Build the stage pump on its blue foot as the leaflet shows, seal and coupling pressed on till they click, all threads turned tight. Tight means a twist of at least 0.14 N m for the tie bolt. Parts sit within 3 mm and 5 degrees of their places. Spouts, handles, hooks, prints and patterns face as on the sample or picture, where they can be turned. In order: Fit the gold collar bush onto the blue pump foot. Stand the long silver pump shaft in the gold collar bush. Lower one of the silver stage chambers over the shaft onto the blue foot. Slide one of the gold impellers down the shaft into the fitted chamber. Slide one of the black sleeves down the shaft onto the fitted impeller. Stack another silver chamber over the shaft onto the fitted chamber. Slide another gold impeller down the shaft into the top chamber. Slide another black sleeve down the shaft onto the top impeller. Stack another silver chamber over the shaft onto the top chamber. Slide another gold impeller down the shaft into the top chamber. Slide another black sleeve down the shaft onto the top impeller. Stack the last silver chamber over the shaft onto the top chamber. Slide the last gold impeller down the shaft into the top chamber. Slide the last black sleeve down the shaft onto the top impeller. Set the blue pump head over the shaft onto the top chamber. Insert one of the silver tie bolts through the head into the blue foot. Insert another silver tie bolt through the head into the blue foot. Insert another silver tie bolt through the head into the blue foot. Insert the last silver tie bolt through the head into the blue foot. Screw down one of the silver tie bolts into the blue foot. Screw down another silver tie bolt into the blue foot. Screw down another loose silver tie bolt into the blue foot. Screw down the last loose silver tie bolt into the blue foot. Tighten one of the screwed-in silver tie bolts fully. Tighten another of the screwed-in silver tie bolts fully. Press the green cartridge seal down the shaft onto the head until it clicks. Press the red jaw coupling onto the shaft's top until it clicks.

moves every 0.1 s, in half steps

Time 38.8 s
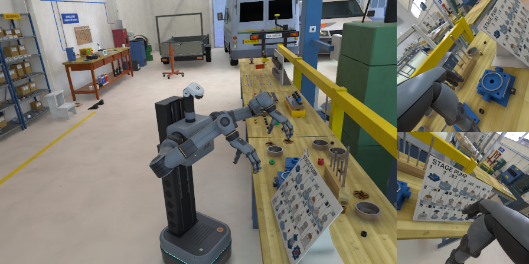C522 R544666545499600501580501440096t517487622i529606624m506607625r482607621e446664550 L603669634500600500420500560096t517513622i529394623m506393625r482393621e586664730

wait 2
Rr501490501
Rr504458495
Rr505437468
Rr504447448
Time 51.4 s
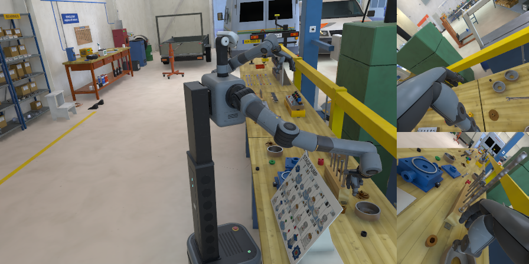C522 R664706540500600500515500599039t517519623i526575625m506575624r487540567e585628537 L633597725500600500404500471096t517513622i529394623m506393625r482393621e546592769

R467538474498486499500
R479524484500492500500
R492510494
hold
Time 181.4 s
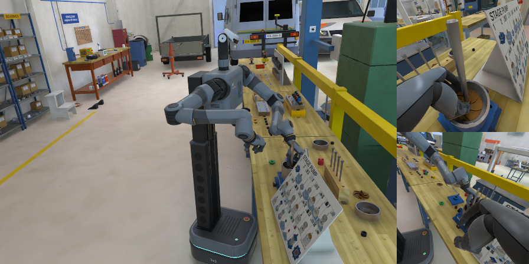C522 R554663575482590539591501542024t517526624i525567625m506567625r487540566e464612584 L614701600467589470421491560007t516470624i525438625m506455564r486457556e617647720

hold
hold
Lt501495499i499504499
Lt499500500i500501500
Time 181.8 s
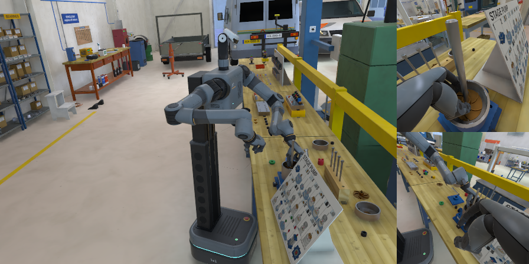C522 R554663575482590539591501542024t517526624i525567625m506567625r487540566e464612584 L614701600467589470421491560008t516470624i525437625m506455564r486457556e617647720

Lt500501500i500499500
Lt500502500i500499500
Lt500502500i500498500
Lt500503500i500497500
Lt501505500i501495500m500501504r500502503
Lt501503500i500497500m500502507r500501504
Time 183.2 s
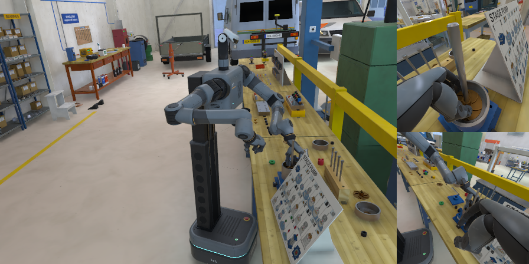C522 R554663575482590539591501542024t517526624i525567625m506567625r487540566e464612584 L614700600467589470421491560015t517476624i525432625m506456575r487460572e617647720

L506456506r500500497
L513442519r500500495e526474522
L525438536e533468538
L536438550r500500497e532468552
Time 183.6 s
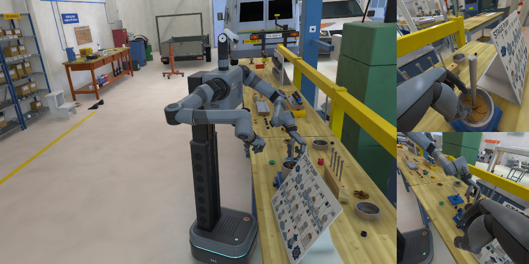C522 R554663574482590539591500542024t517526624i525567625m506567625r487540566e464612584 L618688605467589470421491560015t517476624i525432625m506456575r487460568e622642725

L536450550e526472550
L527466536
L516482521
L505492508
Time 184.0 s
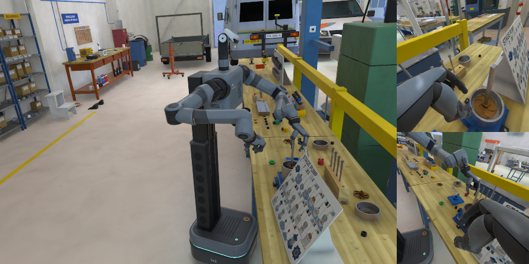C522 R554663575482590539591501542024t517526624i525567625m506567625r487540566e464612584 L623681612467589470421491560015t517476624i525432625m506456575r487460567e626638733

hold
hold
L500500500
L504502506500498500500t500502500i500498500
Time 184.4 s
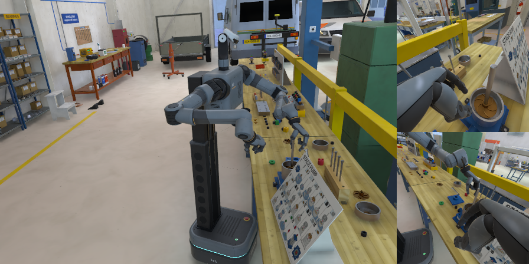C522 R554663575482590539591501542024t517526624i525567625m506567625r487540566e464612584 L623681612467589470421491560015t517476624i525432625m506456575r487460567e626637733

L511504513500496500500
L522510530500492500500
L536516550500486500500
L551522568500478500500
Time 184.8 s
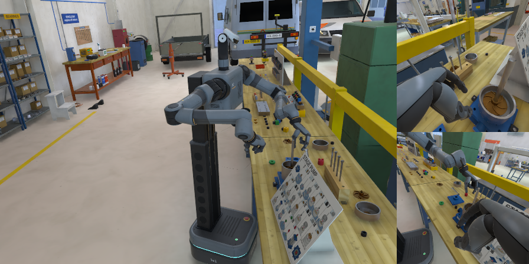C522 R554663574482590539591500542024t517526624i525567625m506567625r487540566e464612584 L629684620470589467416491553018t517477624i526430625m506456575r487460567e625639739

L560524580500474500500e491502571
L564526586500474500500e489498575
L565526588500474500500e483498571
L565524588500474500500e481496570
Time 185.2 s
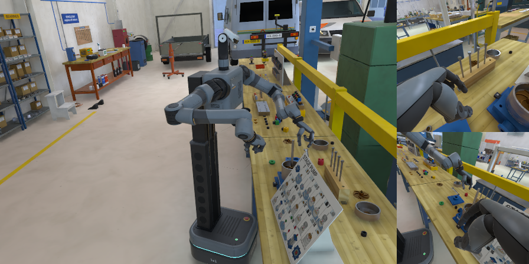C522 R554663575482590539591501542024t517526624i525567625m506567625r487540566e464612584 L643689638477589462407491536018t517478624i526430625m506456575r487460567e623639755

L566520587500474498500e481492564
L566520587502472498500e480492560
L565516588502472500500e482488555
L566514587500474500500e482484551
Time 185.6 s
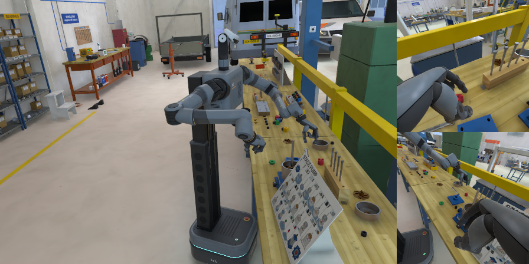C522 R554663575482590539591500542024t517526624i525567625m506567625r487540566e464613584 L657693657485590458402491516018t517478624i526430625m506456575r487460567e618637768

L567514587500474500500e481484547
L567514587500472500500e481484541
L565514588500472498500e483484537
L567514589502474498500
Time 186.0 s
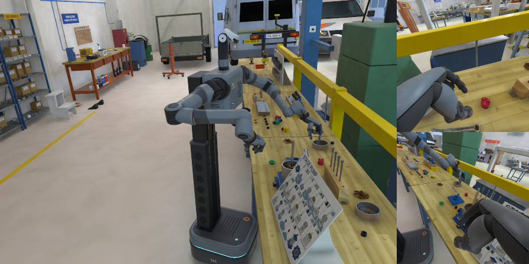C522 R554663575482590539591500542024t517526624i525567625m506567625r487540566e464612584 L672696676494590456400492497018t517478624i526430625m506456575r487460567e614633777

L567514587502474500500
L567514587500472500500
L565516588500472500500
L564518586502474498500e493490515
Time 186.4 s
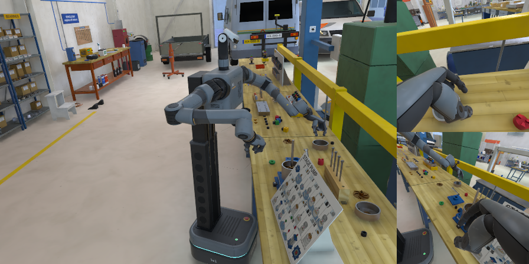C522 R554663575482590539591500542024t517526624i525567625m506567625r487540566e464612584 L686699695503590456403492477018t517478624i526430625m506456575r487460567e611631783

L562526584502474498500
L562534582500472498500
L560544580500472500500
L558550578502474500500
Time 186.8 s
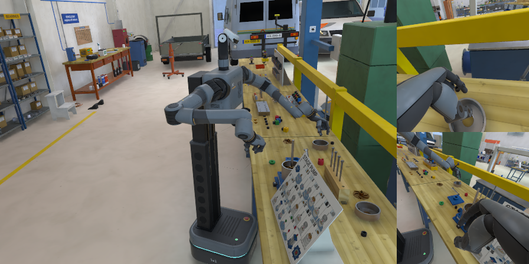C522 R554663575482590539591501542024t517526624i525567625m506567625r487540566e464612584 L700707713512590458410492458018t517478624i526430625m506456575r487460567e610633783

L560550578502474498500e503522480
L555548572500474498500e506522475
L549542565500476498500
L538534551502482500500
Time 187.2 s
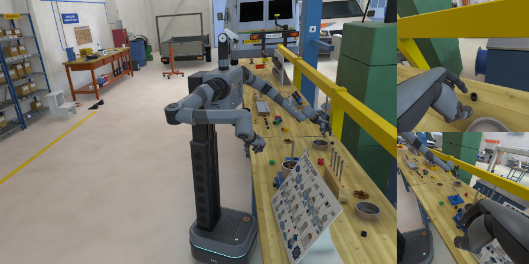C522 R554663575482590539591501542024t517526624i525567625m506567625r487540566e464612584 L712717728520590461419493442018t517478624i526430625m506456575r487460567e611638778

L525520534502488500500
L513510517
L504504506500496498500
hold
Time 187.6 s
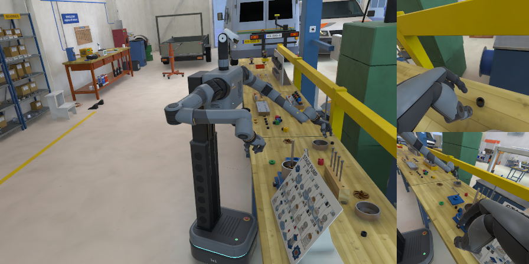C522 R554663575482590539591501542024t517526624i525567625m506567625r487540566e464612584 L714719732522590462421493439018t517478624i526430625m506456575r487460567e611640776

hold
hold
L504502494
L509506487
L516512477
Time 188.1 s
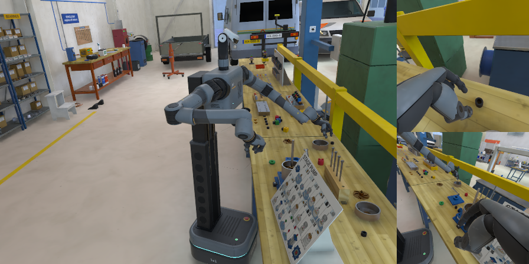C522 R554663575482590539591501542024t517526624i525567625m506567625r487540566e464612584 L715720730522590462421494439018t517478624i526430625m506456575r487460567e612641774

L520518468500502502500
L520522470
L514524477
L507524487
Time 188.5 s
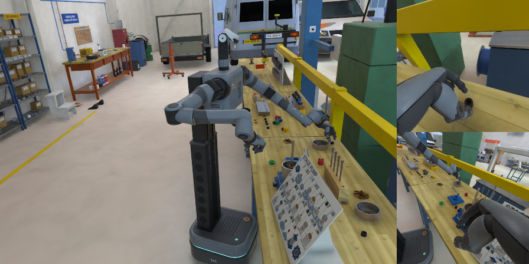C522 R554663574482590539591501542024t517526624i525567625m506567625r487540566e464612584 L719724724521590462421493439018t517478624i526430625m506456575r487460567e615644765

L504522496t500495500i499505500
L500518500t500493500i499507500
L500512500i499507499
Lt500494499i499508499
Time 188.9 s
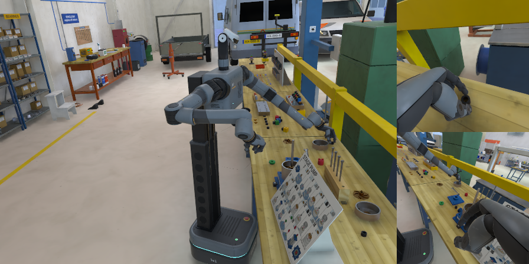C522 R554663575482590539591501542024t517526624i525567625m506567625r487540566e464612584 L720728724521590462421493439009t517472624i525436625m506456575r487460567e615646761

Lt500494500i499507500
Lt501497499i500503499
Lt501493498i499506497m500500498r500500497
Lt501491497i499508496m500500497
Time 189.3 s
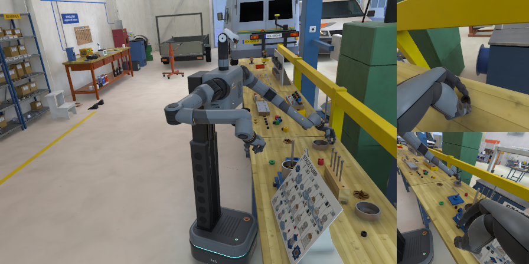C522 R554663575482590539591501542024t517526624i525567625m506567625r487540566e464612584 L720728724521590462421493439007t516471624i525438625m506456574r487460567e615646761

L500500500t501490497i499509497r500500497
L500498500m500500497r500500497
L500496500m500500497r500500497
Lm500500497r500500497
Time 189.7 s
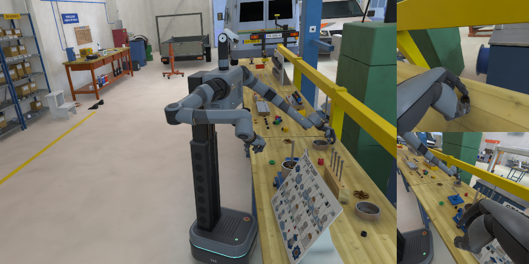C522 R554663575482590539591501542024t517526624i525567625m506567625r487540566e464612584 L720728724521590462421493439006t515470623i525438625m506456570r487460562e615646762

hold
L500494500t503492499m500500497r500500497
L500486500
L500478500e503486518
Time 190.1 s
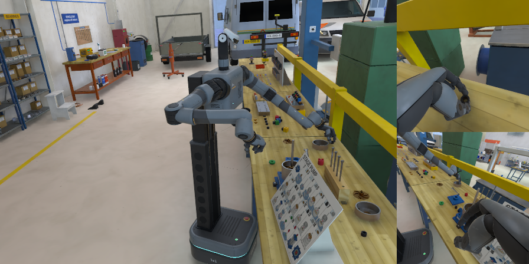C522 R554663575482590539591501542024t517526624i525567625m506567625r487540566e464612584 L720727724521590462421493439006t516470624i525438625m506456567r487460559e615645763

L500468500m500500497r500499498e504480524
L500460500e504478526
L498466500
L500476500m500499499r500499499
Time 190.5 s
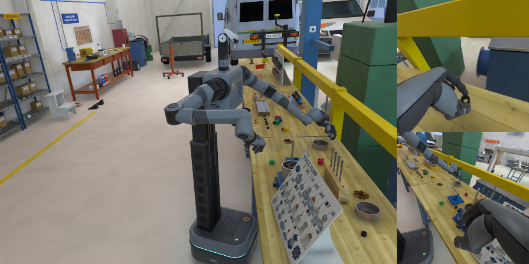C522 R554663575482590539591501542024t517526624i525567625m506567625r487540566e464612584 L719719724521590462421493439007t516470624i525438625m506456564r487459557e616641767

L500488500
hold
hold
hold
L493496492500502500500
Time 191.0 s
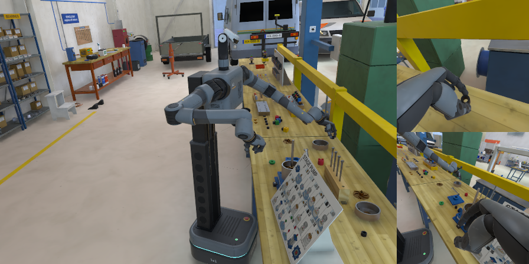C522 R554663575482590539591501542024t517526624i525567625m506567625r487540566e464612584 L720718724521590462421493439007t516470624i525438625m506455564r487458557e616641768

L485490483500504500500
L470478468500508500500
L458468453500512500500
L445462440500516500500
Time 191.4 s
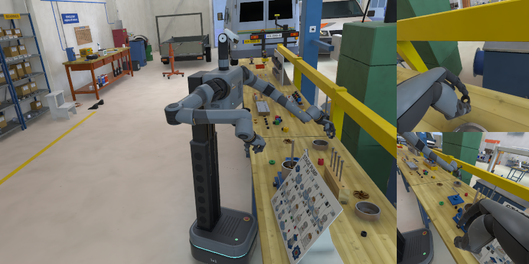C522 R554663575482590539591501542024t517526624i525567625m506567625r487540566e464612584 L714714717519590461418493444007t516470624i525438625m506455564r487458557e614639772

L439456432500518500500e494480527
L437454428500520500500e498480522
L437456428500520500500e499484516
L435458431500520500500e499488512
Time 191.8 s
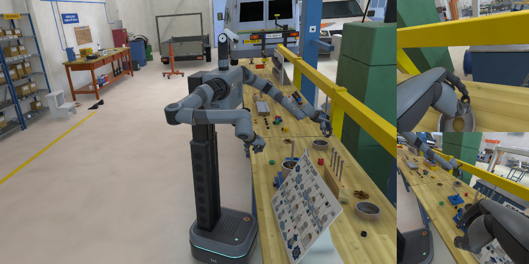C522 R554663575482590539591501542024t517526624i525567625m506567625r487540566e464612584 L700704702514590459411494456007t516470624i525438625m506455564r487458557e613636777

L437456428498520500500e502490506
L437458428498518500500e506492500
L436460424500520502500
L436460424500520502500
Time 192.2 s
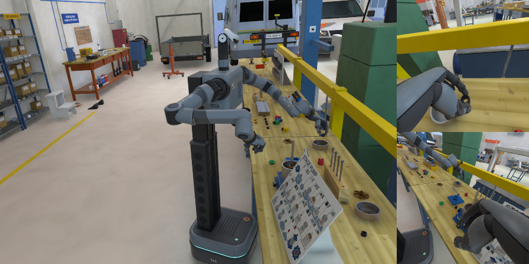C522 R554663575482590539591501542024t517526624i525567625m506567625r487540566e464612584 L686695687508590457405494469007t516470624i525438625m506455564r487458557e614634777

L434460425500520500500
L435462427500520500500
L437462426500518500500e516500475
L437460426500518500500
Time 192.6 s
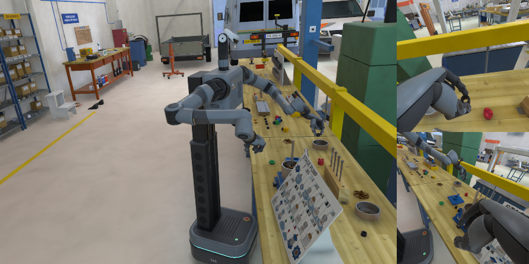C522 R554663575482590539591501542024t517526624i525567625m506567625r487540566e464612584 L672687670502590457402494483007t516470624i525438625m506455564r487458557e616635773

L437460426500520502500
L434462425500520502500
L436460424500520500500e521504456
L435462427498520500500e521502452
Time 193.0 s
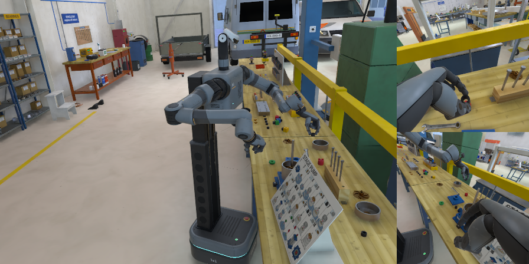C522 R554663575482590539591501542024t517526624i525567625m506567625r487540566e464612584 L658678654496590457400494497007t516470624i525438625m506455564r487458557e620637764

L435462427498518500500e518504451
L437462426500518502500e518504441
L437460426500520502500e517500437
L437458426500520500500e517498435
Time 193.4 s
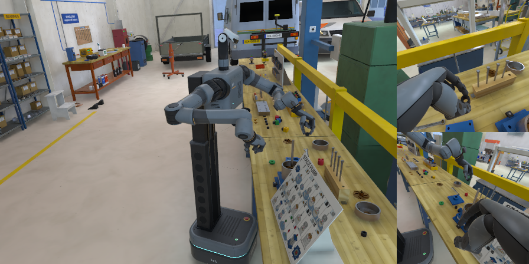C522 R554663575482590539591501542024t517526624i525567625m506567625r487540566e464612584 L644670638489590458401493511007t516470624i525438625m506455564r487458557e624637752

L435458427500520500500e515496431
L435458427500520500500e513494427
L437460426500518500500e509490425
L437460426500518500500e504488423
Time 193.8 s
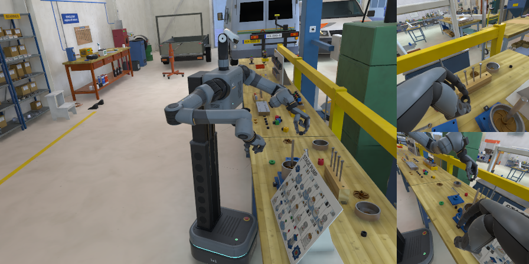C522 R554663575482590539591501542024t517526624i525567625m506567625r487540566e464612584 L629661622484590460403493525007t516470624i525438625m506455564r487458557e627636736

L439462430498518500500e500486424
L448474442498516500500e500488440
L459486455500512500500
L476498472500508500500
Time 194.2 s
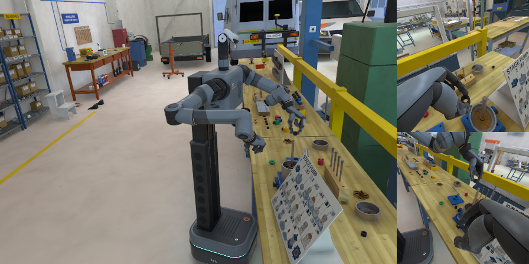C522 R554663574482590539591501542024t517526624i525567625m506567625r487540566e464612584 L618655609479590462407493536007t516470624i525438625m506455564r487458557e627633723

L489506487
L496504496
hold
L500500500
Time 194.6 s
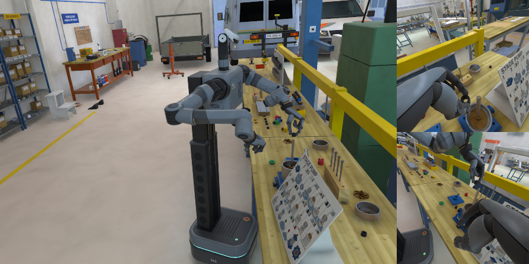C522 R554663575482590539591501542024t517526624i525567625m506567625r487540566e464612584 L616656607478590462407493537007t516470624i525438625m506455564r487458557e626633721

Lt503491498r500499500
hold
L498500494
L495500488502500502500
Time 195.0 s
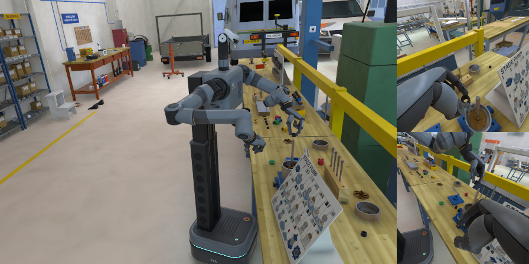C522 R554663575482590539591501542024t517526624i525567625m506567625r487540566e464612584 L616656606478590462407493537007t517470624i525438625m506455564r486457557e626634720

L492500476502500504500
L490502467504500506500
L490506467504500506500
L492508473502500504500
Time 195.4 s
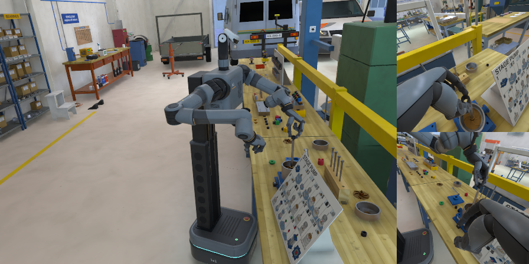C522 R554663574482590539591501542024t517526624i525567625m506567625r487540566e464612584 L614657600474590465408488537007t517470624i525438625m506455564r486457557e625633714

L495510484500500502500
L498512496
L500510502
L500506502
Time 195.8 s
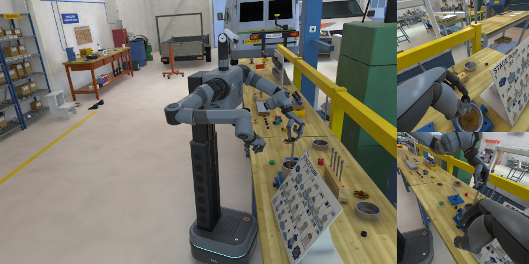C522 R554663575482590539591501542024t517526624i525567625m506567625r487540566e464612584 L613659599474590465408488537007t517470624i525438625m506455564r486457557e624633712

hold
hold
L500500500
hold
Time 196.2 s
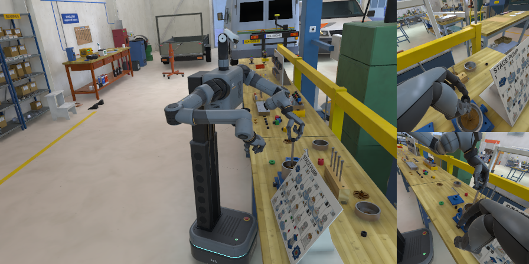C522 R554663574482590539591501542024t517526624i525567625m506567625r487540566e464612584 L613660599474590465408488537007t517470624i525438625m506455564r486457557e623634712

L500502502
L500512500
L500524500
L500546502e496510506
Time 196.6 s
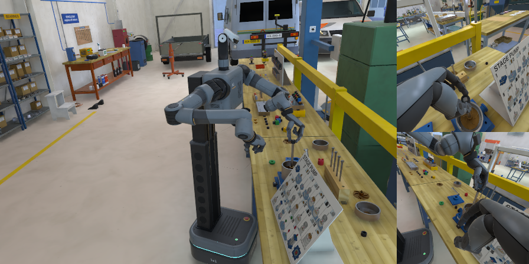C522 R554663575482590539591501542024t517526624i525567625m506567625r487540566e464612584 L613663599474590465408488537007t517470624i525438625m506455564r486457557e623635712

L500568502
L500580502
L500582502
L500584504
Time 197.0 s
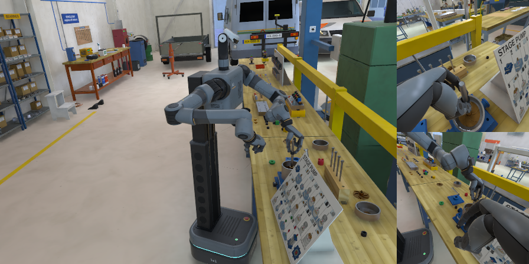C522 R554663575482590539591501542024t517526624i525567625m506567625r487540566e464612584 L613681599474590465408488537007t517470624i525438625m506455564r486457557e620640715

L500582504t501491497i499508498e486524507
L500570502500500500500
L500558502
L500542502
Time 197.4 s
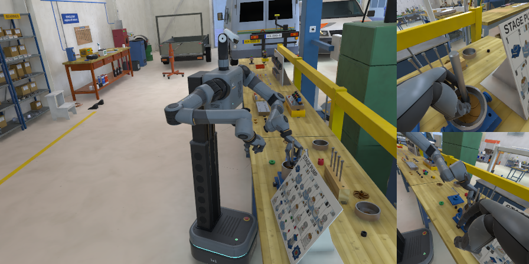C522 R554663575482590539591501542024t517526624i525567625m506567625r487540566e464613584 L613695600474590465408488537007t516469623i525437625m506455564r486457557e617645716

L500526502
L500514500
L500508500
L500504500
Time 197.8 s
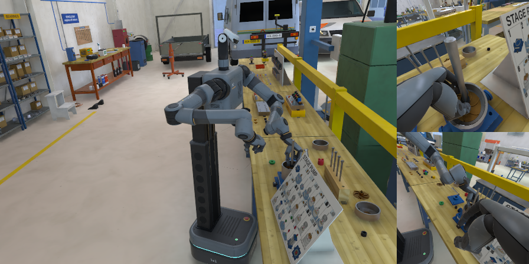C522 R554663575482590539591501542024t517526624i525567625m506567625r487540566e464613584 L613698599474590465408488537007t516470623i525438625m506455564r486457557e616646716

hold
hold
Lt501496499i499504499
Lt500499500i500501500
Lt500501500i500499500
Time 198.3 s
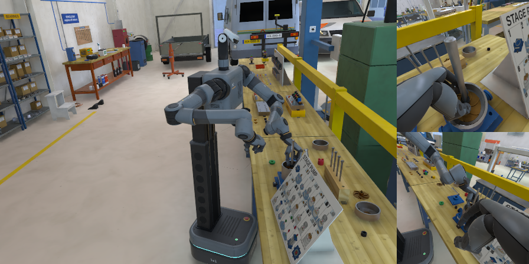C522 R554663575482590539591501542024t517526624i525567625m506567625r487540566e464613584 L613698599474590465408488537008t516471623i525437625m506455564r486457557e616646716

Lt500502500i500498500
Lt500502500i500498500
Lt500503500i500497500
Lt501504500i501495500m500501504r500501504
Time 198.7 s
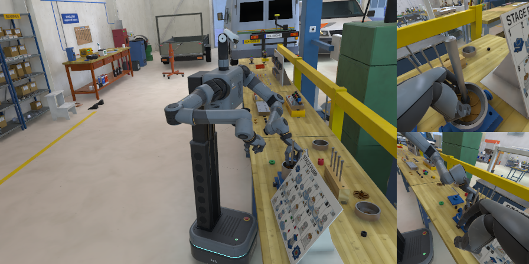C522 R554663575482590539591501542024t517526624i525567625m506567625r487540566e464613584 L613698600474590465408488537012t516473623i525434625m506455564r486457557e616646716

Lt501503500i501496500m500501507r500501505
Li500498500m500502508r500501505
Lm500500506r500501505
Lm500500504r500501505
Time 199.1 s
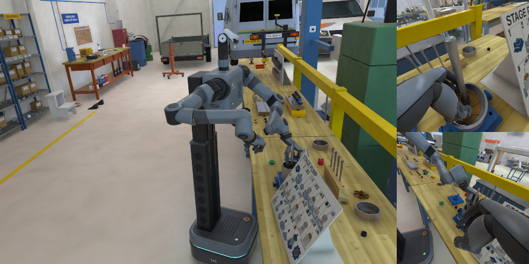C522 R554663575482590539591501542024t517526624i525567625m506567625r487540566e464613584 L613698600474590465408488537015t517475623i525431625m506457572r487459563e616646716

L500496502m500499503r500501504
L500488502
L500478504
L505466512
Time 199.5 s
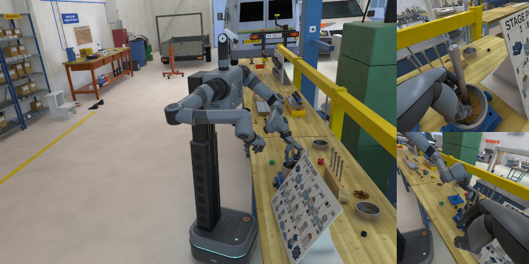C522 R554663575482590539591501542024t517526624i525567625m506567625r487540566e464613584 L613695600474590465408488537015t517476623i525431625m506456575r487459566e617646716

L510454527e524480524
L517446543
L522448555
L520458553
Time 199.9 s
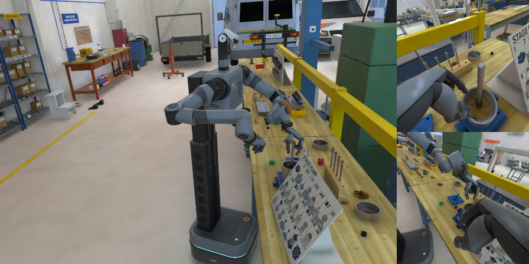C522 R554663575482590539591500542024t517526624i525567625m506567625r487540566e464612584 L617684610474590465408488537015t517476623i525431625m506456575r487459566e622642724

L515470539
L508482522
hold
hold
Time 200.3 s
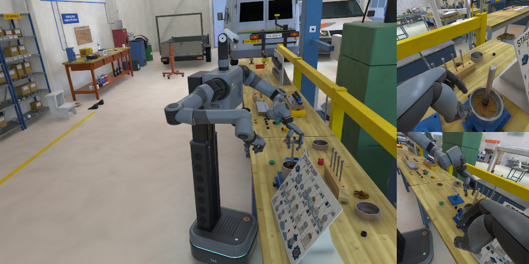C522 R554663575482590539591500542024t517526624i525567625m506567625r487540566e464612584 L619681614474590465408488537015t517476623i525431625m506456575r487459566e624641730

hold
hold
Lt500502501i500497500m500500501
Lt499516502i502481499m500496513r500500506
